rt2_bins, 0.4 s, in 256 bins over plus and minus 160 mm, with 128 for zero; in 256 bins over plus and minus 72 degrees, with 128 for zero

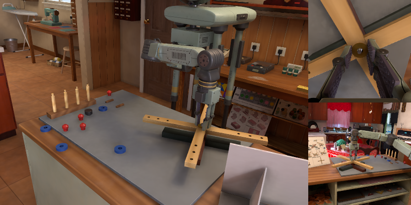R 621 443 98, 0 0 -100, -2 100 0, 29. Base. Camera 1354 914 556, -64 -65 -41, -72 69 4

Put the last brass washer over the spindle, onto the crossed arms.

0 128 127 128 128 128 128 255 128 128 128
